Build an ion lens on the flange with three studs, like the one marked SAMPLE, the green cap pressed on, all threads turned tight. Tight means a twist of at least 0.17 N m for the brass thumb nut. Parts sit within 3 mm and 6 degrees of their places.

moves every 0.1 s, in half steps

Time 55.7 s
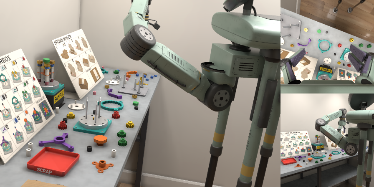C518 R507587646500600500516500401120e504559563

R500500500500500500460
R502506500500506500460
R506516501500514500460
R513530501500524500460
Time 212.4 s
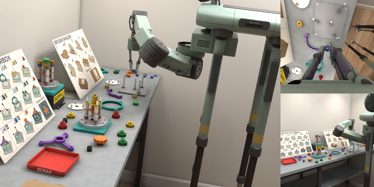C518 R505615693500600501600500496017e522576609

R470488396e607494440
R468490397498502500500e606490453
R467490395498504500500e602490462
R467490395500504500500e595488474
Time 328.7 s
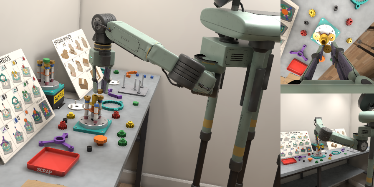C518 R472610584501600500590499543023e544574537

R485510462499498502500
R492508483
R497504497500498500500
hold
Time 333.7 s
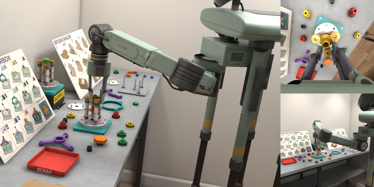C518 R470619583500600500598500521029e545576536

R507500449
R513500458
R514500489
R504500528
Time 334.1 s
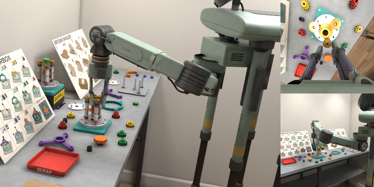C518 R472619577500600500598500521028e549578533

R493500549
R486500538
R486500509
R493500471
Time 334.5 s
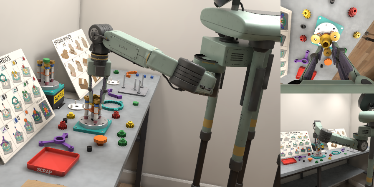C518 R470619583500600500598500521029e545576536

R507500449
R513500460
R514500489
R504500528
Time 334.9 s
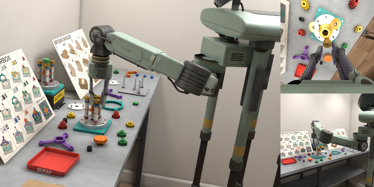C518 R472619577500600500598500521028e549577534

R493498549
R486500538
R486500509
R493500471
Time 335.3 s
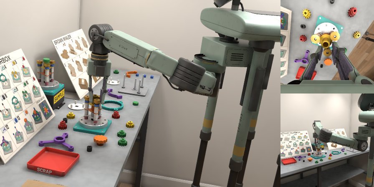C518 R470619583500600500598500521028e545576536

R507500449
R513500460
R514500489
R505500530
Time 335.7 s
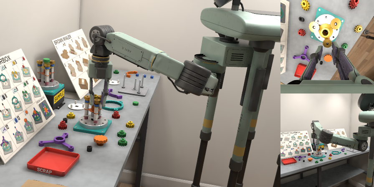C518 R472619577500600500598500521028e549577534

R493500551
R484500539
R486500509
R495500470
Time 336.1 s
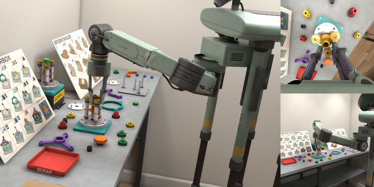C518 R470619583500600500598500521028e545576536

R507500449
R513500460
R514500489
R504500528
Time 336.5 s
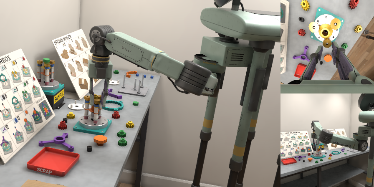C518 R472619577500600500598500521028e549577533

R493498549
R484500539
R486500509
R496500472
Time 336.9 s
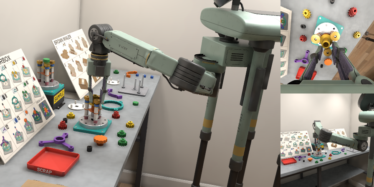C518 R470619583500600500598500521028e545576536

R507500449
R513500458
R514498489
R504500528
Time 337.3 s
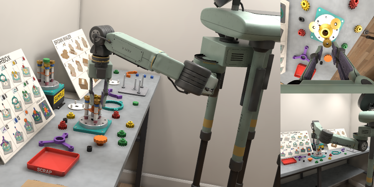C518 R472619577500600500598500521028e549577534

R493500549
R486500538
R486500509
R493500471
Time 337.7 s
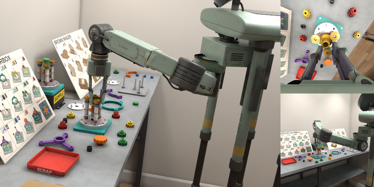C518 R470619583500600500598500521028e545576536

R505500450
R505500460
R499500480
hold
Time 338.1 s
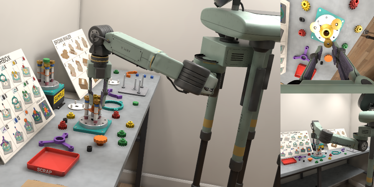C518 R471619576501600500598499520030e548577534

hold
R504500499
R512500506
R505500530
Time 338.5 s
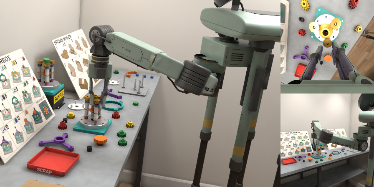C518 R472619576501600500598499521028e549577534

R493500549
R485500540
R486500509
R495500470
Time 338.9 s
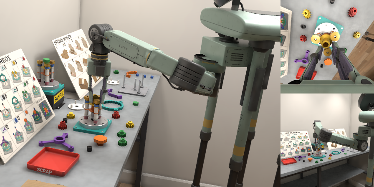C518 R470619583500600500598500521029e545576536

R507500449
R513500460
R514500489
R504500528
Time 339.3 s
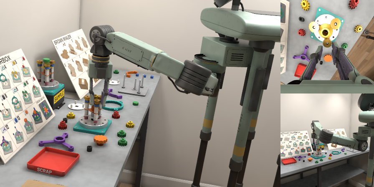C518 R472619576500600500598500521028e549577534

R493500549
R486500538
R486500511
R493500471
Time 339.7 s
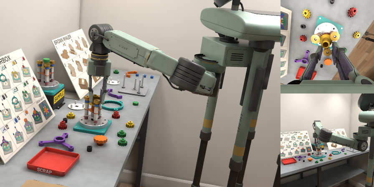C518 R470619583500600500598500521028e545576536

R507500449
R513500460
R514500489
R504500528
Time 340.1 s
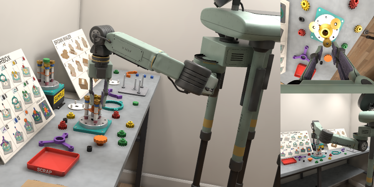C518 R472619577500600500598500521028e549577534

R493500549
R484500539
R486500509
R496500472
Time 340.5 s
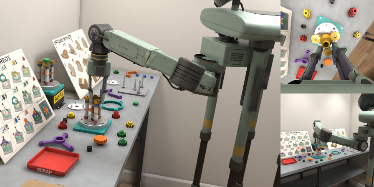C518 R470619583500600500598500521028e545576536

R507500449
R513500460
R514500489
R504500528
